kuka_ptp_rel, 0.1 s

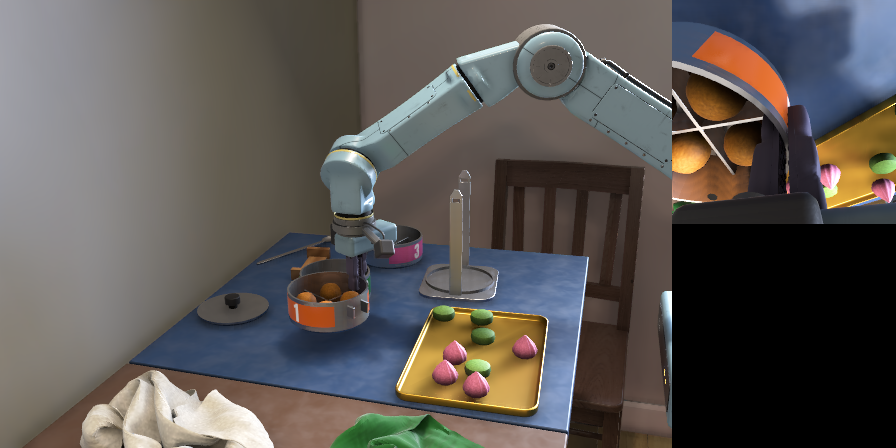R joints -13 49 -1 76 -17 65 24, 662 139 89, 0 0 -100, -49 -87 0, 3. Torso joints 465. Camera 290 1201 566, 34 -89 -32, -94 -34 -4

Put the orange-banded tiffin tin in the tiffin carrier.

PTP_REL {A1 0.20, A2 -0.39, A3 -0.17, A4 0.37, A5 0.26, A6 -0.01, A7 0.45}
GRIP(0.0)
